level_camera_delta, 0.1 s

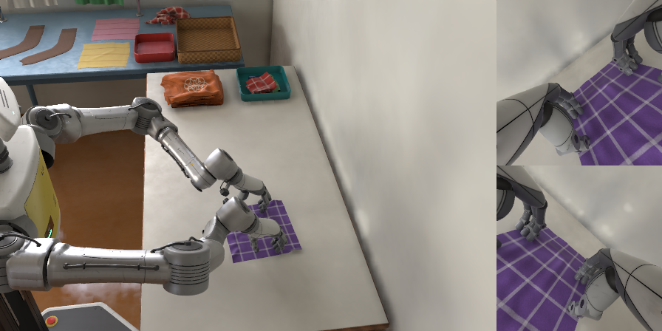R 79 1268 1008, -1 100 0, 95 1 33, 43, tips 14 21 134, 25 80 135, 7 81 135, -11 81 131. L 39 1270 1167, -1 100 -1, -99 -1 -15, 43, tips 14 -22 134, 25 -80 135, 6 -81 135, -11 -81 132. Base. Camera 1288, 1 68 74, 100 -2 0

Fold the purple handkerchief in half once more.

R500502500500500500501t500500500i500500500m500500500 L500502500500500500501t500500500i500500500m500499500r500500500 B500500500
